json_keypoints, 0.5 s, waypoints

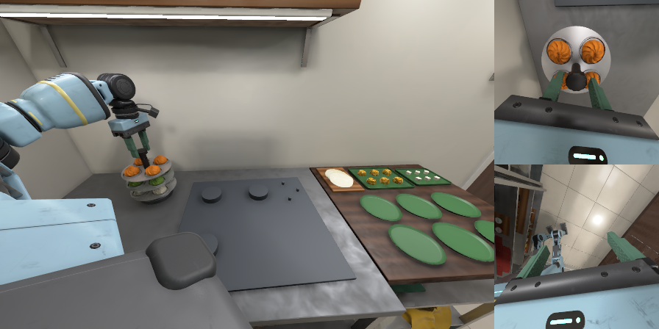R 314 -386 1154, 0 0 -100, 0 -100 0, 110. L 243 716 1046, 0 0 -100, -77 -64 0, 47. Base. Head 49 32. Camera 180 67 1313, 56 64 -52, 75 -66 0
{"right": {"points": [313.8, -385.9, 1273.6, 313.8, -321.0, 1153.6, 313.9, -451.0, 1153.6]}, "left": {"points": [243.0, 716.0, 1166.3, 217.1, 694.6, 1046.2, 269.0, 737.3, 1046.3]}, "base": [0.0, 0.0, 0.000], "head": [0.851, 0.551]}

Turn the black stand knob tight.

{"right": {"points": [314.0, -385.9, 1273.3, 314.0, -320.9, 1153.3, 314.0, -450.9, 1153.3]}, "left": {"points": [243.4, 717.4, 1166.0, 250.8, 684.7, 1046.0, 235.7, 750.1, 1046.0]}, "base": [-0.1, 0.1, 0.000]}
